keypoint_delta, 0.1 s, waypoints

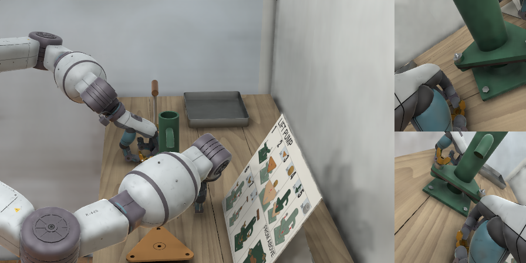R 12 936 1516, 0 100 4, -4 -4 100, 5, tips 24 38 133, 27 73 135, 9 55 83. L -153 940 1780, 3 100 2, -97 3 -24, 5, tips 24 -37 134, 27 -70 136, 9 -55 80. Base. Camera 944, 0 43 90, 100 -1 0

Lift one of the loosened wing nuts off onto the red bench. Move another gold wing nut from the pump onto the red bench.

R499507500500499504500500494t501503499i500497499m500500500 L500506501504501499495501497t500496498i500503498m500500500 B500500500
